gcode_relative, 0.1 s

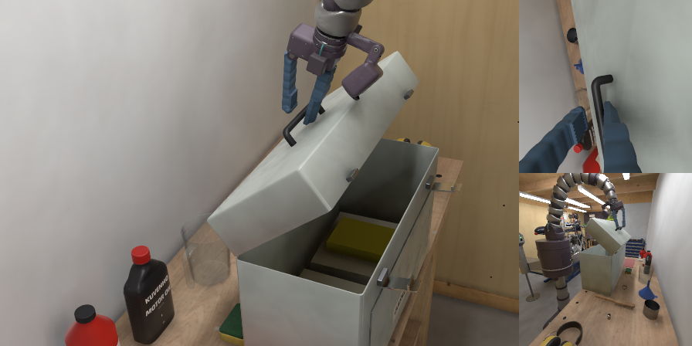R 614 95 475, 31 -13 -94, -95 2 -31, 30. Camera 173 1185 1061, 39 -76 -52, -90 -43 -5

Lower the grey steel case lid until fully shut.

G91 G1 X-15.3 Y0.4 Z-3.8 A-1.6 B-3.2 C-0.5 S30.2
